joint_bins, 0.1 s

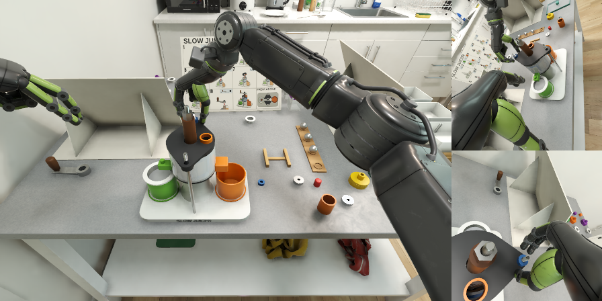R joints 94 3 -72 51 93 -73 -11, 583 82 1030, -9 1 -100, 50 87 -4, 34, tips 15 22 124, 24 71 125, 7 71 125, -10 39 61, -22 41 56. L joints 90 72 -48 104 113 -95 -15, 388 312 1128, 0 1 -100, -57 82 1, 96, tips 19 25 118, 22 -113 121, 4 -117 124, -9 -33 68, -19 -34 62. Torso joints 361. Base. Head 0 41. Camera 107 3 1337, 75 0 -66, 0 -100 0

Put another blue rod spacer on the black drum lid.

131 126 130 124 129 125 127 90 128 128 128 128 128 128 128 128 128 128 128 128 128 128 128 128 128 128 128 128 128 128 255 128 128 128 128 128 128 128 128 128 128 128 128 128 128 128 128 128 128 128 128 128
